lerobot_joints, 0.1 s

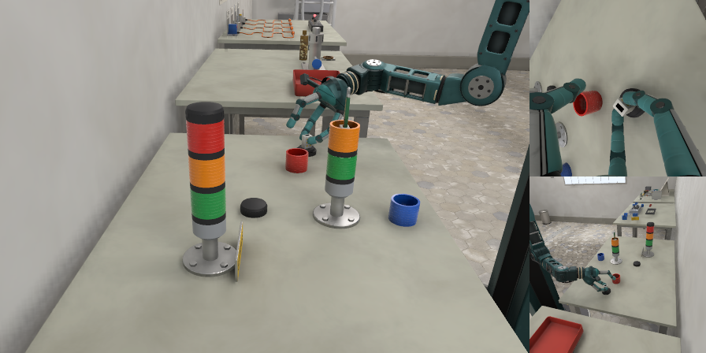R joints 19 -1 96 76 -63 101, 509 38 50, 48 43 -77, -57 -51 -64, 46, tips 0 -59 153, 15 9 154, -15 9 153. Torso joints 681. Base. Camera 419 1092 424, 16 -89 -42, -98 -19 2
{"j1.pos": 19.3, "j2.pos": -0.8, "j3.pos": 95.7, "j4.pos": 76.0, "j5.pos": -62.5, "j6.pos": 101.2, "grip.pos": 31, "thumb_x.pos": 0.0, "thumb_y.pos": -59.3, "thumb_z.pos": 152.6, "index_x.pos": 15.2, "index_y.pos": 8.8, "index_z.pos": 153.6, "middle_x.pos": -15.2, "middle_y.pos": 8.8, "middle_z.pos": 153.3, "t1.pos": 681.1, "forward.pos": 0.0, "left.pos": 0.0, "turn_left.pos": 0.0}

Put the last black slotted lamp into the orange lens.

{"j1.pos": 19.3, "j2.pos": -0.8, "j3.pos": 95.7, "j4.pos": 76.0, "j5.pos": -62.5, "j6.pos": 101.2, "grip.pos": 21, "thumb_x.pos": 0.0, "thumb_y.pos": -59.3, "thumb_z.pos": 152.2, "index_x.pos": 6.9, "index_y.pos": 3.6, "index_z.pos": 149.7, "middle_x.pos": -7.0, "middle_y.pos": 3.7, "middle_z.pos": 150.4, "t1.pos": 681.1, "forward.pos": -0.1, "left.pos": 0.0, "turn_left.pos": 0.0}
